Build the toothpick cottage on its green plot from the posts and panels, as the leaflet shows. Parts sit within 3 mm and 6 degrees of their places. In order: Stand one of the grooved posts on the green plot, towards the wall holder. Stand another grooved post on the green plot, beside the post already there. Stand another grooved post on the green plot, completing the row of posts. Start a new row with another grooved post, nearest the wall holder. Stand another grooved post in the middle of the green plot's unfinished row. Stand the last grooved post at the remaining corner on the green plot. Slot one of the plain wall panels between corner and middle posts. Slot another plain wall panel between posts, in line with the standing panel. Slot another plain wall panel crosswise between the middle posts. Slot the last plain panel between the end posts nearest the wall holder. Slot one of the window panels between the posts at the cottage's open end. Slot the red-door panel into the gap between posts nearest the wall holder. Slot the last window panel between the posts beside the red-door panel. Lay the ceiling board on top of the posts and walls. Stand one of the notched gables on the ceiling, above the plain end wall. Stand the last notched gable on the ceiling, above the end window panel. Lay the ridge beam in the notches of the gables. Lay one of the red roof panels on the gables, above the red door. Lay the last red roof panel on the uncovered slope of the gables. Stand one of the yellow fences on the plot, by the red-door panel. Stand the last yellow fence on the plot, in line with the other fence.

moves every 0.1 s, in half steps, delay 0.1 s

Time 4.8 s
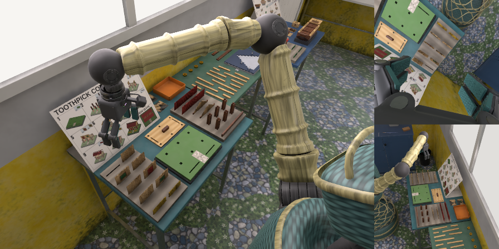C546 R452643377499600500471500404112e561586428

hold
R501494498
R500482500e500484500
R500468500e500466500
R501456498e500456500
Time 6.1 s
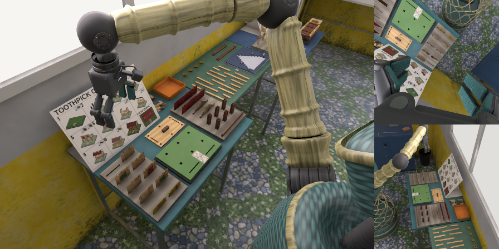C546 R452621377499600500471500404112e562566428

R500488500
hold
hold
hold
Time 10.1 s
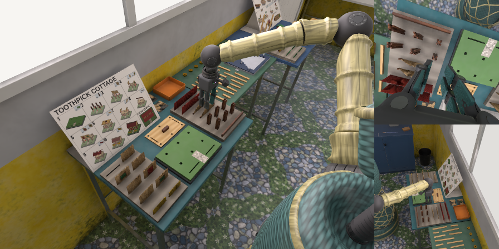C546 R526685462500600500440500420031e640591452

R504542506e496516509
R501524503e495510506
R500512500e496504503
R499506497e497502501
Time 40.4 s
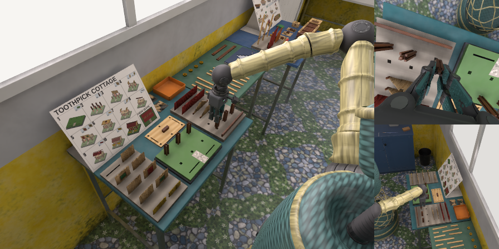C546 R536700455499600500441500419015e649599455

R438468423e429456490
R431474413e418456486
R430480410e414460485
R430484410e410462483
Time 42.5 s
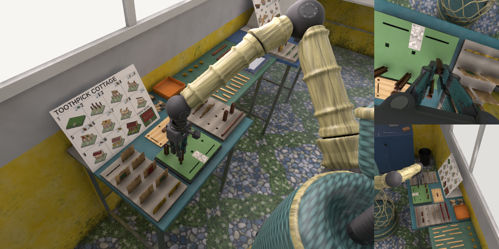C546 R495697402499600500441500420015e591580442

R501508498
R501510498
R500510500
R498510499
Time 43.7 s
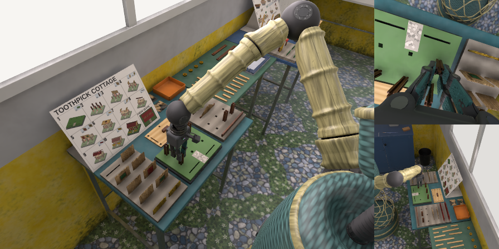C546 R495703402499600500440500420015e588581442

hold
hold
hold
hold
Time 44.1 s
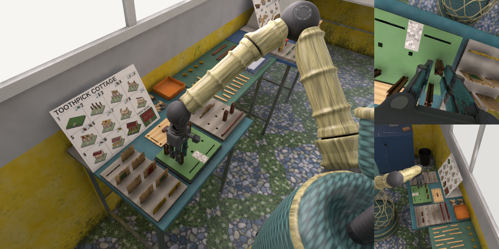C546 R495703402499600500441500419028e588581442

hold
R499478497e509496500
R502456501500500500504e523488498
R510444512e538484499
R520444528e554488504
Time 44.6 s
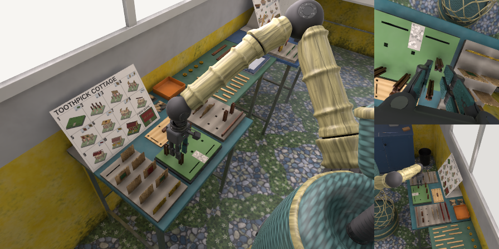C546 R495697402499600500441500419032e591580442

R538450550e575496515
R554460571e594506522
R563472580e598514523
R564480583e596520523
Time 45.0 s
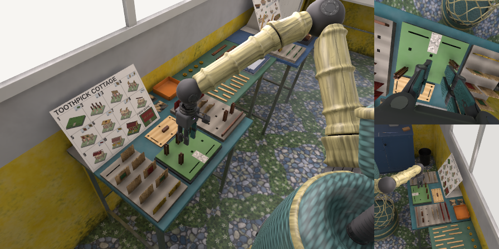C546 R505687415499600500441499419032e607579445

R564486583e593526519
R566492584e591530518
R568498584e589532515
R565500585e583534512
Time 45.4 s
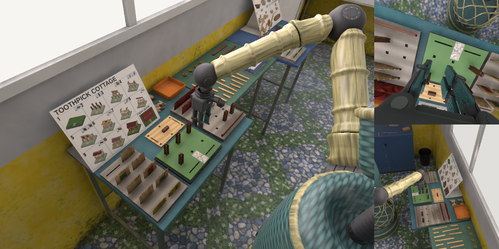C546 R519684433498600500441499419032e629585450

R565504585e580540510
R565506585e576542508
R566510584e573544507
R564514583e567542504
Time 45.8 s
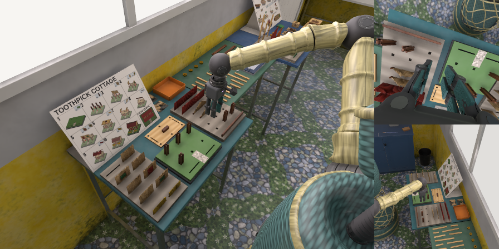C546 R534685452499600500441499419032e648594452

R559520576e556542503
R551526565e543538503
R535528546501502498500e525528503
R520528528e513518504
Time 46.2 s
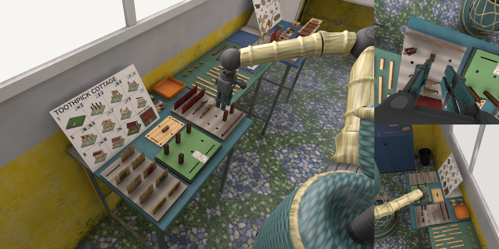C546 R545689466499600500441499419032e662604453

R508522511e503510504
R503512504
R500506500
hold
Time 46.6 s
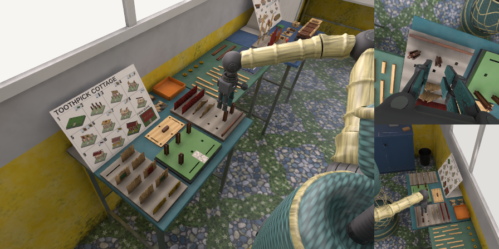C546 R548694470499600500440499420032e664607454

R499502497
hold
hold
R498498499
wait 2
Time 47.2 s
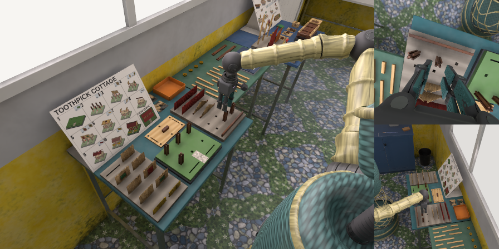C546 R548694470499600500440500420032e663606454

R498508499
R500518500
R501530498
R501536498
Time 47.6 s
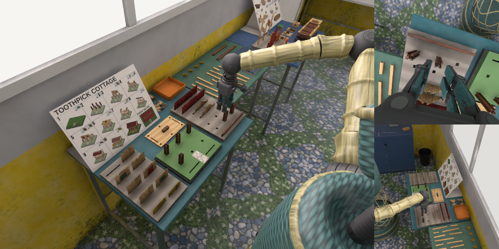C546 R548697470499600500440500420032e663607454

R498532499
R500526500e495512506
R501518498e500512504
R501510498
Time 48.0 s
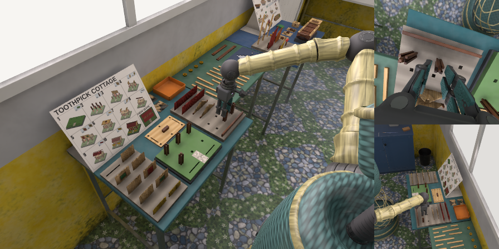C546 R548704470500600500441500420032e661609455

hold
hold
R498498499500500500468
hold
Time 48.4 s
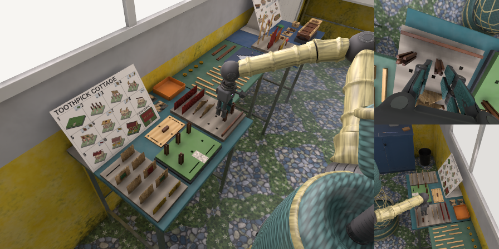C546 R548705470499600500440500420032e661609456

hold
hold
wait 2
R501486498
R497472496
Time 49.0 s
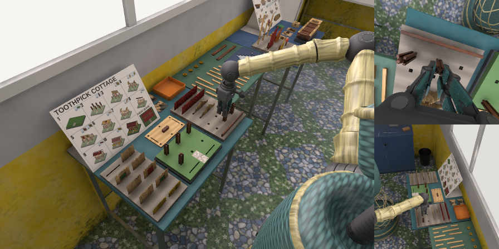C546 R548705470499600500440500420015e661609456

R487464485
R476462468
R456464445e463466498
R441466424e443458499
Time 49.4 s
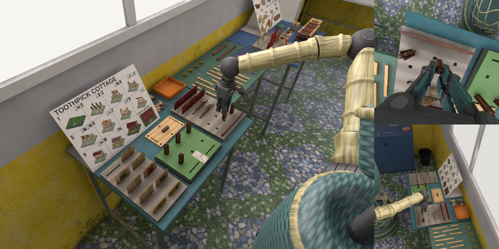C546 R545698467499600500440500420015e660605454

R434472416e428454496
R431478413e425454494
R430486412e419458493
R430490412e415460492
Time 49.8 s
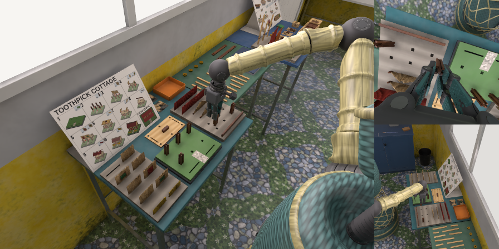C546 R531692449500600501441500420015e645595454

R430494412e410464487
R430498412e409468486
R436508417e410478487
R444516428e418482486
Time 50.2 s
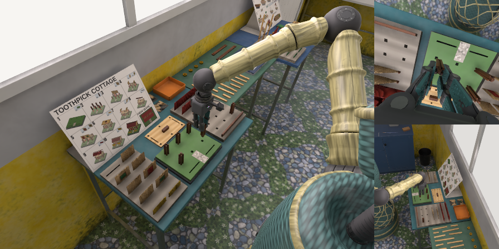C546 R516690430500600500441500420015e624586451

R460522449e437494492
R477526471e459504498
R489522486e479506501
R495514496e490506502
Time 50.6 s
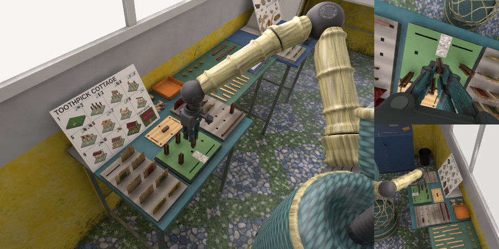C546 R507695418500600500441500420015e610584449

R498506499e496504503
R502504501e499502502
hold
hold
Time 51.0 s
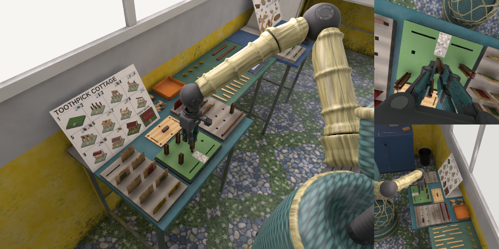C546 R506697418499600500441499420015e609584449

hold
R500504500
R500508500
R501512498
R501512498
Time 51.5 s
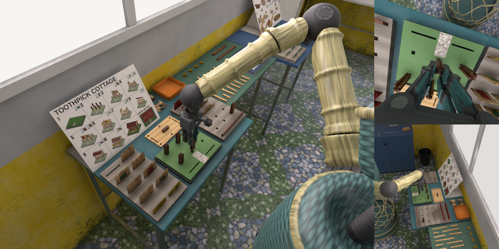C546 R506698418499600500441499420015e608585449

R500510500
R498508499
R500510500
R500512500
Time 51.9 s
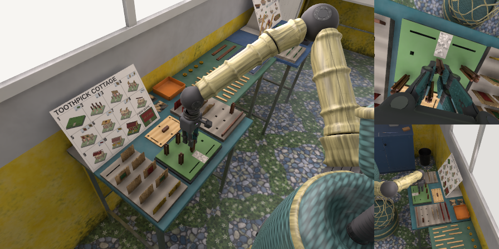C546 R506700418499600500441499420015e607585449

R500510500
R500508500e496508503
Re497504501
R500502500
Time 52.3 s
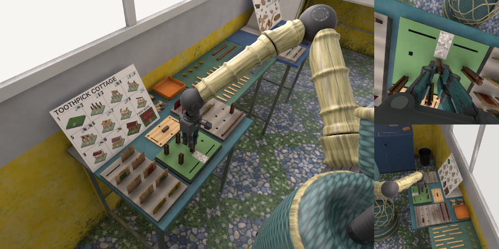C546 R506703418499600499441499420015e607586450

hold
hold
R500502500501500498513
hold
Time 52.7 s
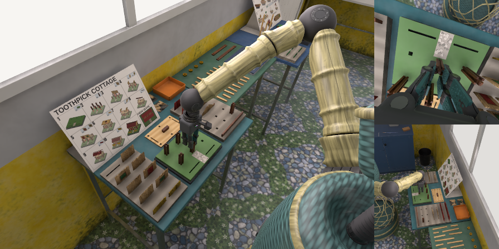C546 R506703418499600500440499420015e607586450

hold
hold
hold
hold
R499476497e513496500
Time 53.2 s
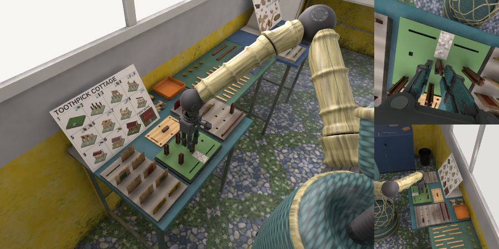C546 R506703418500600500440500420028e606586450

R502450501500500500504
R514438518
R529440536e566492501
R548452561500500500500e589508510
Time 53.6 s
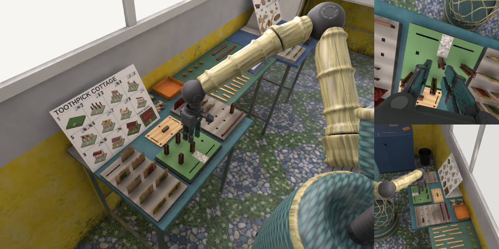C546 R508693421500600500440500420032e612584449

R561464581e600520514
R568474589e601528512
R570482590e598532510
R571490591e594536508
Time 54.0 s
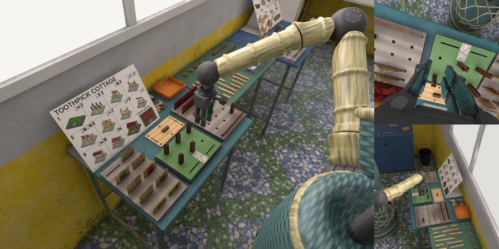C546 R522685438499600500441499420032e633588451

R572496593e589540506
R572500593e583544503
R570504592e577546502
R571508591e571546501
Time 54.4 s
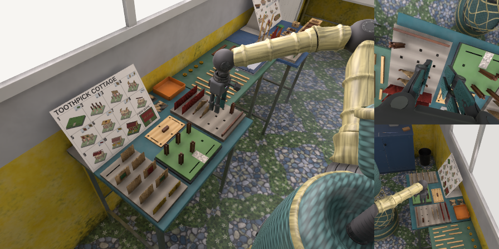C546 R538684459499600500441499420032e653597453

R571514591e565544499
R565520585e556546499
R557526575503500499500
R541530553
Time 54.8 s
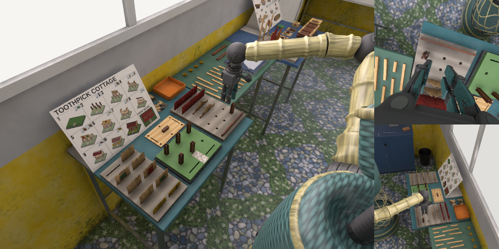C546 R553688478499600500441499420032e668608453

R524528532
R511522514
R501514503
R498506499
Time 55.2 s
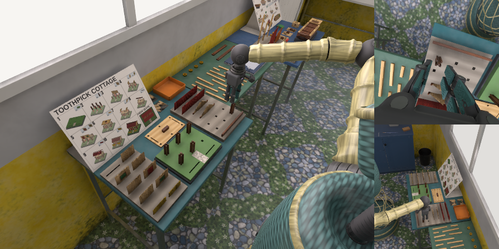C546 R558694485499600500441500420032e673614453

R498502499
hold
hold
R499508497
R499518497
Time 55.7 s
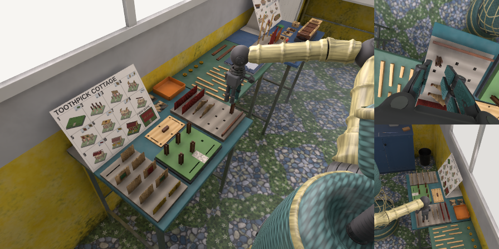C546 R558694485500600501441500420032e672613453

R500530500
R500536500e496514507
R501534498e496516507
R501526498
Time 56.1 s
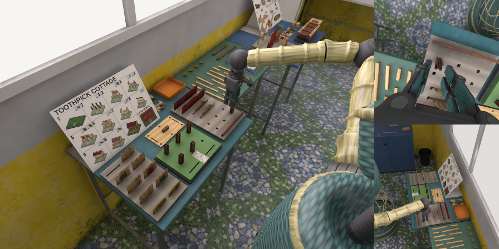C546 R558700484500600501441500420032e671615454

R499516497
R498508499
hold
hold
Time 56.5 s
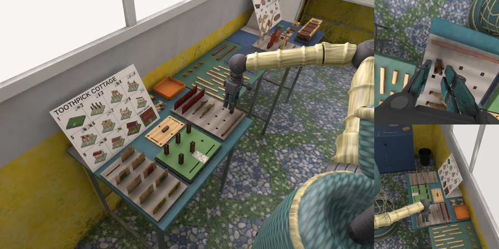C546 R558705484500600501441500420032e671616455

R501500498500500500468
hold
R498498499
R498498499
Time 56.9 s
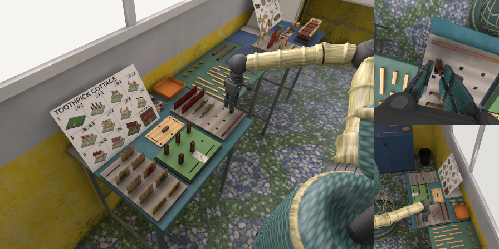C546 R558705484500600501441500420015e671616455

hold
hold
R500486500
R497472496
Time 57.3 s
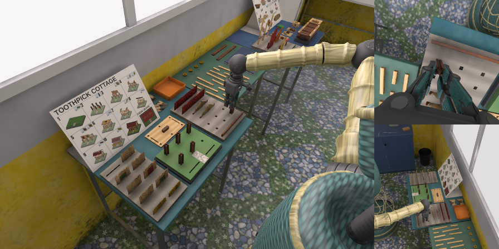C546 R558705484500600500441500420015e671616455

R489464486
R477462471
R458462448e473470500
R444466428e459464502
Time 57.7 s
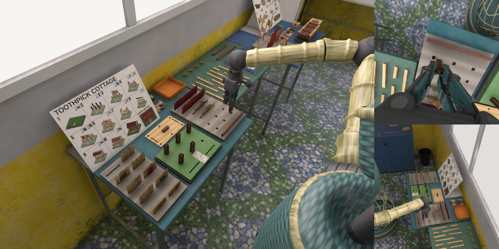C546 R555697480499600501441500420015e670613454

R436474417e445454502
R433480414e437452500
R433484414e433456501
R433488414e429458499
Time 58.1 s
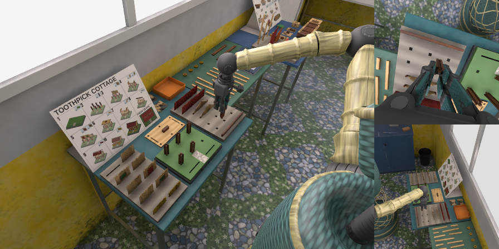C546 R541692462500600501441501420015e658603454

R431494413e423458498
R431500413e419462496
R437508420e419470496
R445518431e426480497
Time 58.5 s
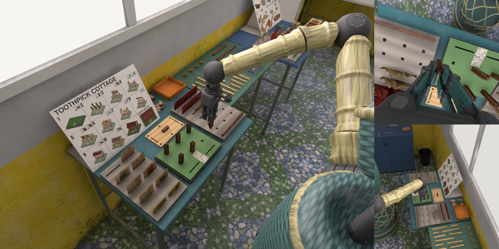C546 R526691443500600501441501420015e640593453

R461524452
R478528472
R491520487
R495512496
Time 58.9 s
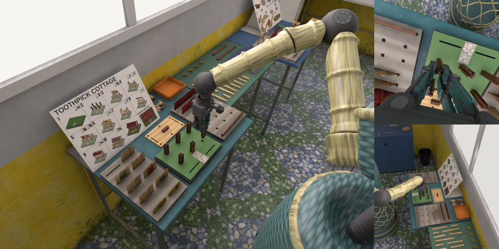C546 R518696434500600500441500420015e627590453

R498508499
R502504501
hold
hold
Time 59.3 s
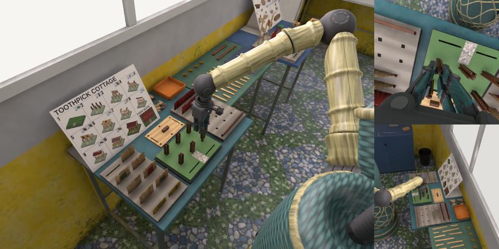C546 R518698434499600500441500420015e626590453

hold
R500510500
R501518498502498501500
R499518497
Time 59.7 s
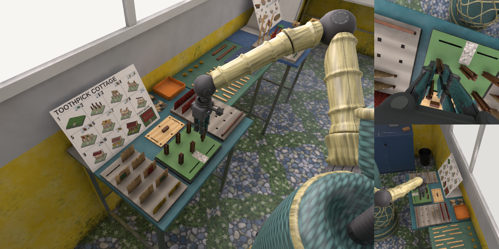C546 R518699434500600500441500419015e626590453

R498510499499500502500
R500508500
R500510500
R500510500e497508505
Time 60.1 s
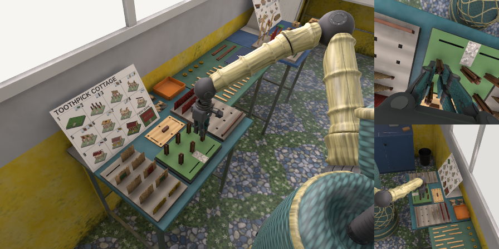C546 R518701434499600500441499419015e625591454

R498508499e497508505
Re497502501
R501504498
hold
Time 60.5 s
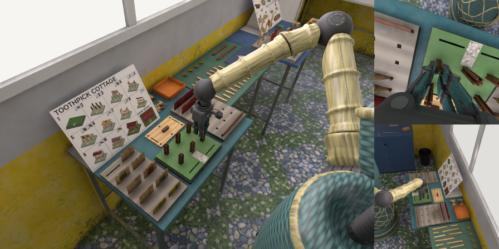C546 R518703434499600500441500419015e625592454

hold
R500504500500500500513
hold
hold
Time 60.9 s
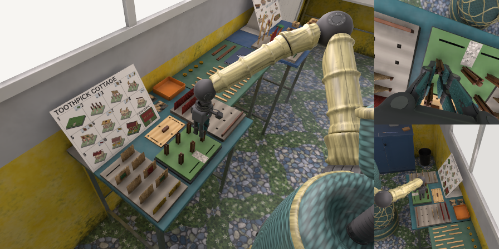C546 R518703434499600501441500419019e625592454

hold
hold
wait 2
R501476498
R497452496500500500494e515486492
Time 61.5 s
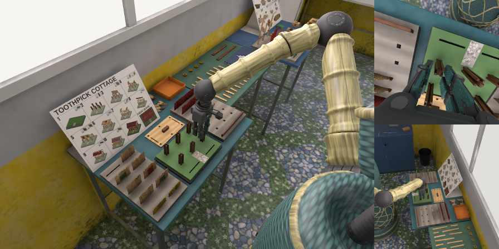C546 R518704434499600501441500419028e625592454

R485442490500494500500e503484490
R469444482501486498500e481480489
R443454470501472498500e452480490
R425468459500460500500e427486491
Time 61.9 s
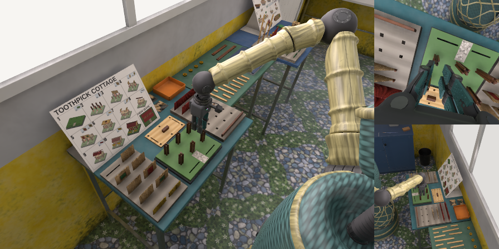C546 R515692432499600501445500416022e625588452

R420482454500450500500e417496493
R420490454500444500500e418506495
R421496457500440500500e419512496
R423500458500438500500e419516496
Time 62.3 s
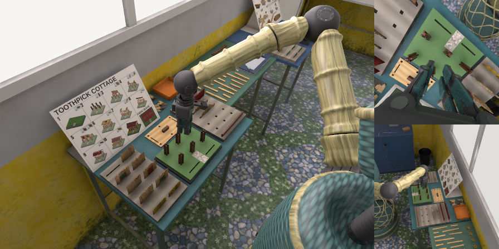C546 R498687423499600501479501402022e607587450

R424502456500436500500e420518494
R424506456499436502500e421522493
R424510456499438502500e422526491
R425512459500440500500e421528488
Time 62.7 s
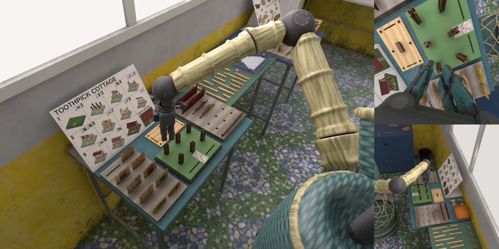C546 R483687414500600501522501402022e589591449

R423516458500442500500e418530485
R422520455499444502500e418532482
R425528457499454502500e423532480
R432532462499464502500e427534480
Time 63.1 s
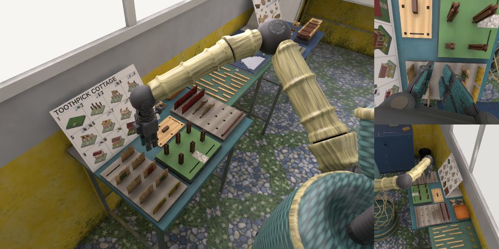C546 R466690405500600500563500422022e570597445

R451532472499476502500e447528485
R474532485502488501500e469520491
R489524495501496503500
R496514498
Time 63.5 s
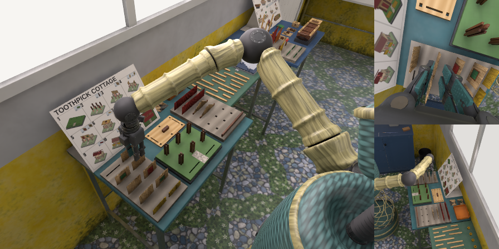C546 R452698397500600500580500440022e558604442

R500506500
R501504498
hold
R502500501
